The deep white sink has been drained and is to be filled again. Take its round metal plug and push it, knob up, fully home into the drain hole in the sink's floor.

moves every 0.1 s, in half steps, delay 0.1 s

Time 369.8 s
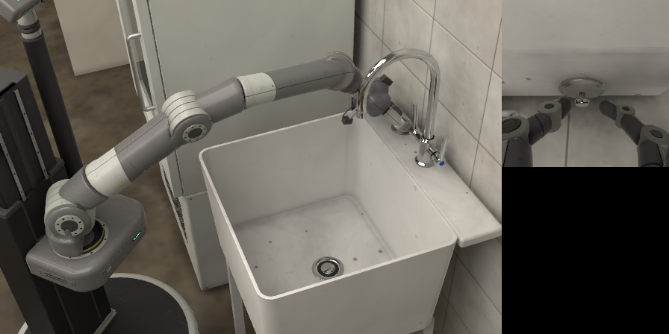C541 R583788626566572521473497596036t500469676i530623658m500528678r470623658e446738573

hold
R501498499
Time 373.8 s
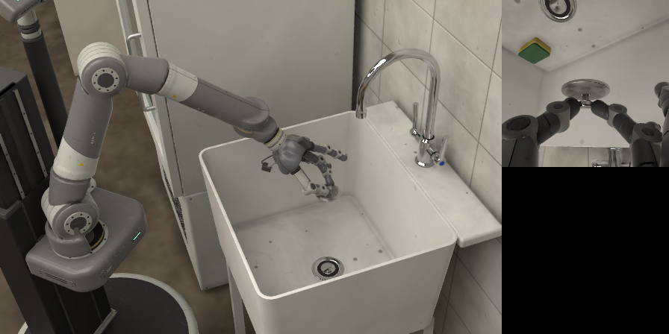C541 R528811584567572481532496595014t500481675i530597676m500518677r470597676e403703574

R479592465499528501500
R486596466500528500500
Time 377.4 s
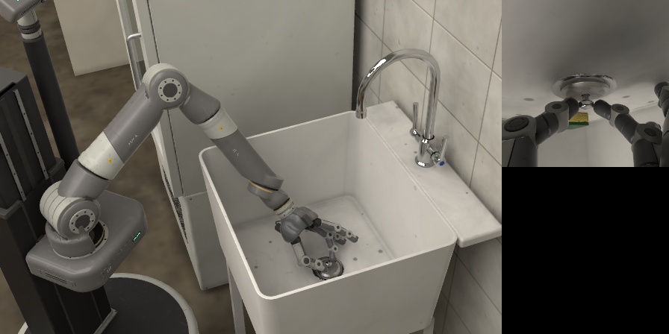C541 R528866569557571459565490575018t500479675i530597676m500521678r470597676e431736604

R499490499t500483501i500520488m500515500r500520488
R500482500i500520487r500520487
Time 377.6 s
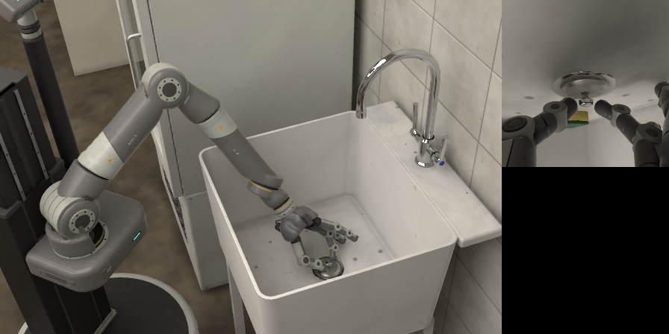C541 R528865569557571459565490575025t500476675i530599675m500524678r470599675e430735603

R500470500i500515489r500515489
R496452499i500510492r500510492
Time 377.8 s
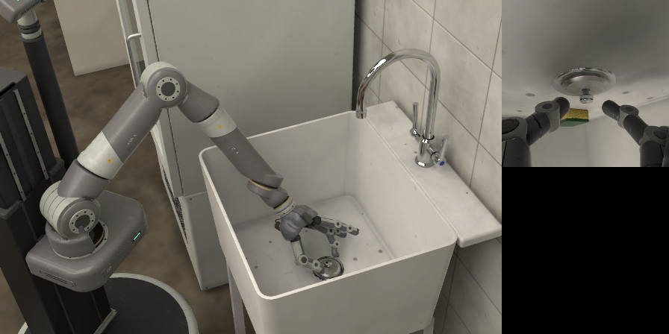C541 R527863569557571459565490575046t500465676i530614666m500534678r470614666e430734603

R492436497
R483420494i500504497r500504497
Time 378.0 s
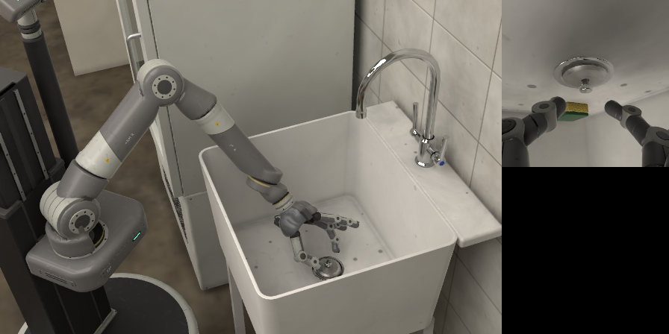C541 R527860569557571460565490575050t500462676i530619662m500536678r470619662e428730600

R475412491i500501499r500501499
R468410487
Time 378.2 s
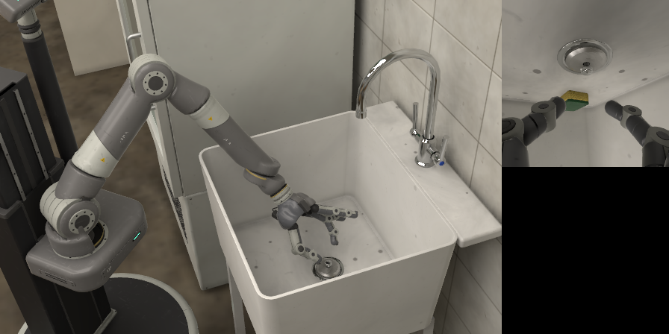C541 R525849569557571460565490575052t500462676i530624658m500537678r470624658e423723596

R463412486i500501499r500501499
R465422487i500502498r500502498
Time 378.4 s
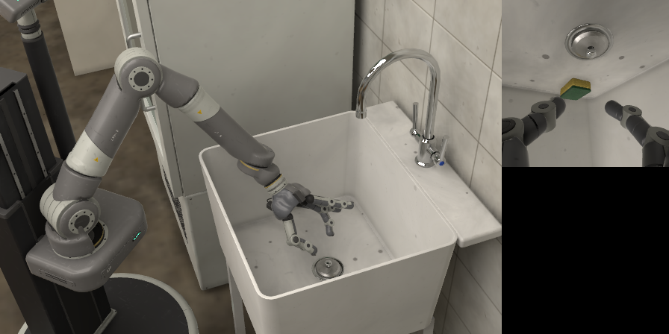C541 R523842568557571460565490575052t500462676i530623658m500537678r470623658e417716591

R470438490
R482468493
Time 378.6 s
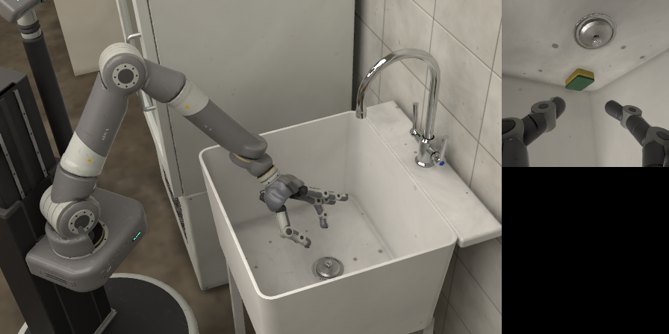C541 R518830566558571460565490575052t500462676i530623659m500537678r470623659e410710586

R494490497i500503497r500503497
R501500499499502501500
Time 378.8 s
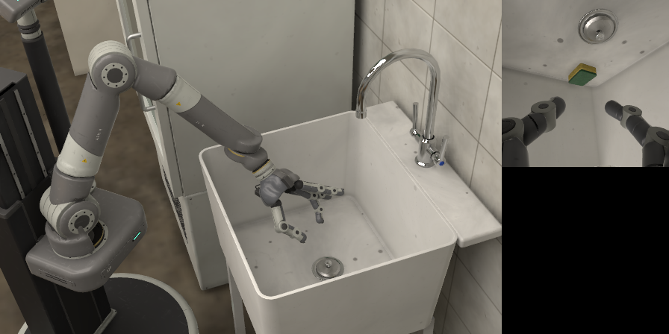C541 R516826565557571460565490575052t500462676i530622659m500537678r470622659e406707583

hold
R500500500
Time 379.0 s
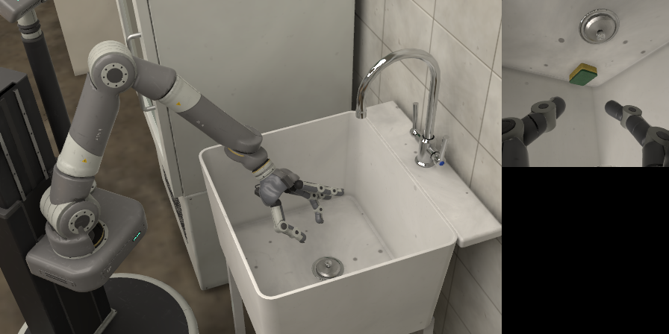C541 R516826565557572459566490575052t500462676i530622659m500537678r470622659e407707583

hold
hold
hold
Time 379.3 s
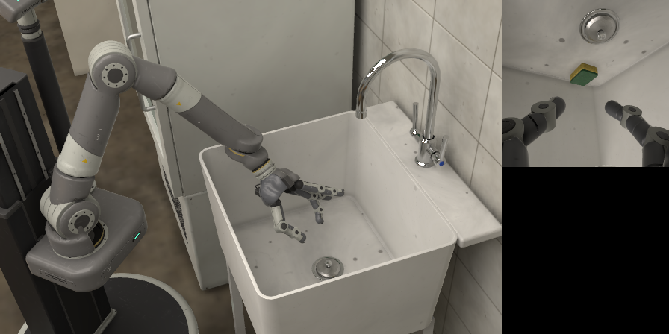C541 R516826565557572459566491575052t500462676i530622659m500537678r470622659e407707583

R501502501
hold
R499500501
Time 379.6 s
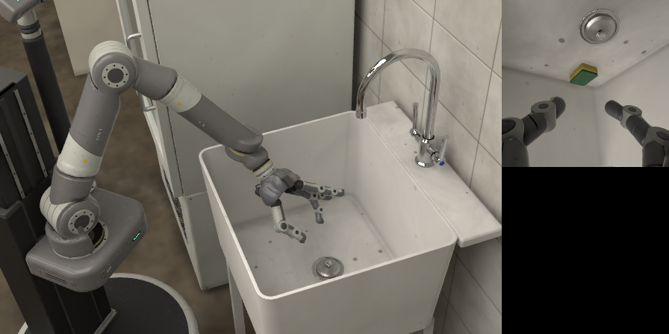C541 R516826565557572459566491575052t500462676i530622659m500537678r470622659e407707583

hold
hold
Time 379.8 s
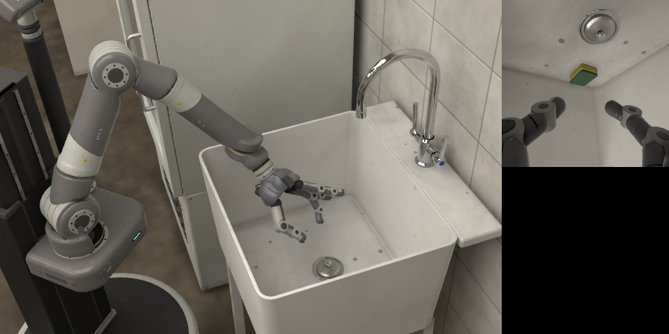C541 R516826565557572459566491575052t500462676i530622659m500537678r470622659e407707583

hold
hold
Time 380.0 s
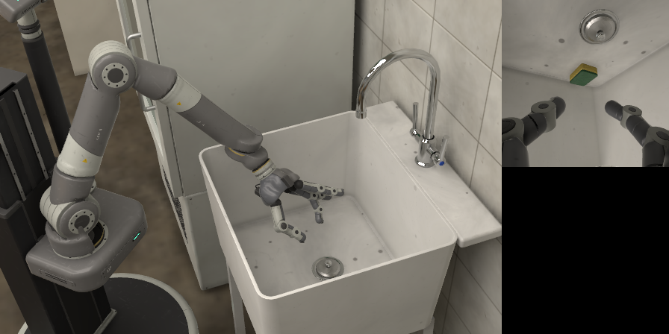C541 R516826565557572459566491575052t500462676i530622659m500537678r470622659e407707583

hold
hold
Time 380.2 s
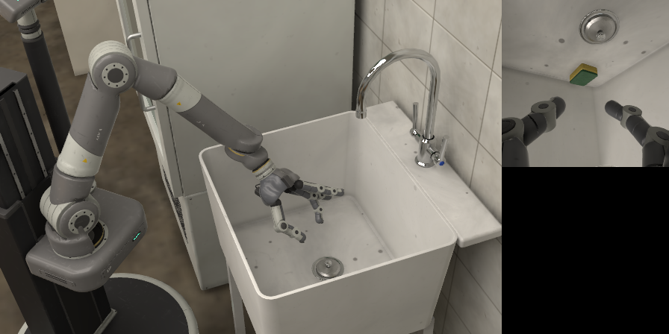C541 R516826565557572459566491575052t500462676i530622659m500537678r470622659e407707583

hold
hold
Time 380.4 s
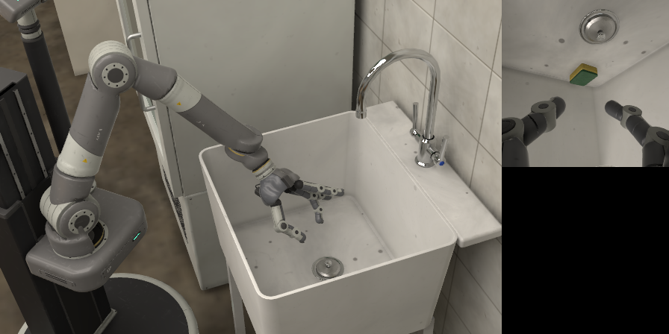C541 R516826565557572459566491575052t500462676i530622659m500537678r470622659e407707583

hold
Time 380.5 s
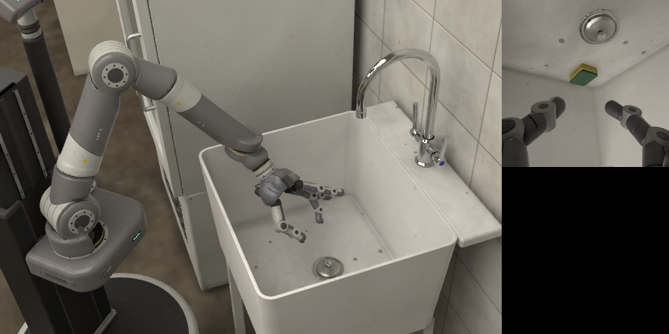C541 R516826565557572459566491575052t500462676i530622659m500537678r470622659e407707583

hold
hold
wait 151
done
